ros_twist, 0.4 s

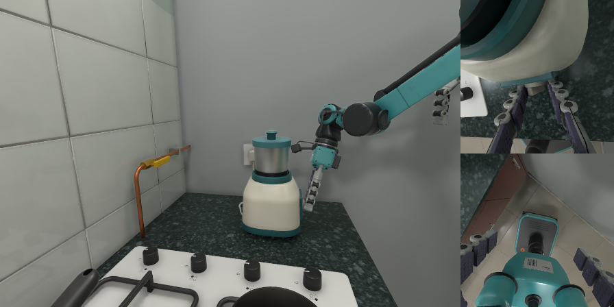R 424 80 300, 0 0 -100, 0 -100 0, 116. L 545 409 79, -12 34 -93, 88 -40 -26, 34. Camera -31 744 361, 96 -18 -20, -19 -98 -3

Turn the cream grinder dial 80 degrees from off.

right_twist: {linear: {x: 0.000, y: 0.000, z: 0.000}, angular: {x: 0.00, y: 0.00, z: 0.00}}
right_gripper: {position: 0.116}
left_twist: {linear: {x: 0.002, y: -0.001, z: -0.002}, angular: {x: 0.16, y: 0.35, z: 0.00}}
left_gripper: {position: 0.000}
